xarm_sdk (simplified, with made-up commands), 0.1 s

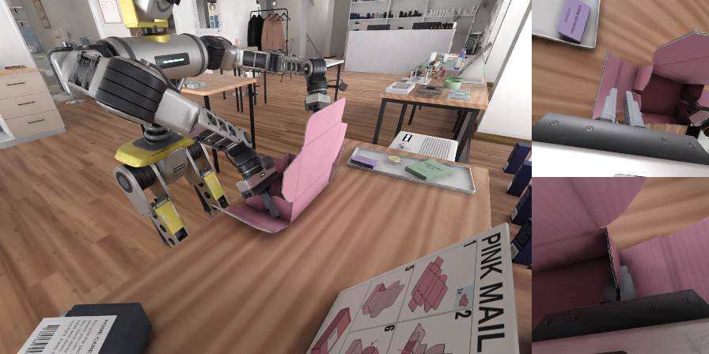R 474 -65 804, 57 -5 -82, -10 -100 0, 3. L 471 269 919, 30 -28 -91, -6 -96 28, 14. Base. Camera 726 -516 1231, -45 72 -52, 86 51 -3
right.set_servo_cartesian([473.9, -64.7, 804.5, -179.7, -34.9, -5.8])
right.set_gripper_position(21)
left.set_servo_cartesian([471.3, 269.3, 918.7, 162.9, -17.6, 1.7])
left.set_gripper_position(106)
base.move(0.0, 0.0, 0.0)

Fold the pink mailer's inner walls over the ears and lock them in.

right.set_servo_cartesian([473.2, -65.3, 797.0, -179.9, -35.4, -5.7])
right.set_gripper_position(41)
left.set_servo_cartesian([464.0, 310.1, 918.9, 158.0, -25.3, 5.0])
base.move(-0.1, 0.0, 0.0)
